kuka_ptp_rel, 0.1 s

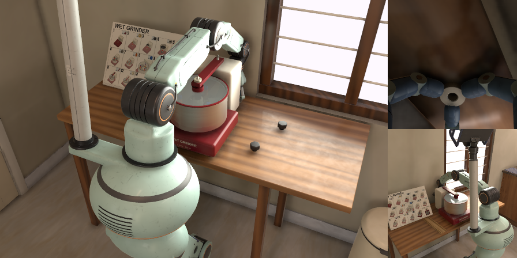R joints 1 68 51 0 59 59, 617 -17 -1, -11 0 -99, 50 -87 -6, 22, tips 0 -19 132, 17 10 130, -16 9 132. Torso joints 278. Base. Camera -790 -527 979, 71 36 -61, 44 -90 -2

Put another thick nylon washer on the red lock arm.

GRIP(7.3)
